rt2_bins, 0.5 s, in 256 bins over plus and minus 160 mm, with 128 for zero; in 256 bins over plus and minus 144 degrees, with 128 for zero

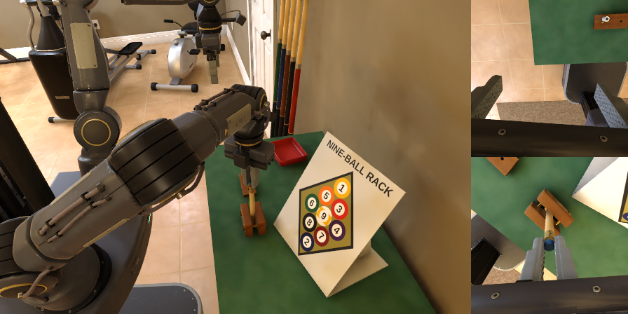R 459 66 168, 0 0 -100, 84 -54 0, 12. L 372 404 315, 0 0 -100, 0 -100 0, 110. Base. Camera 453 -548 732, -3 78 -62, 100 -1 -7

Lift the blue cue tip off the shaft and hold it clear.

0 128 128 128 128 128 107 193 128 128 128 128 128 128 0 128 128 128
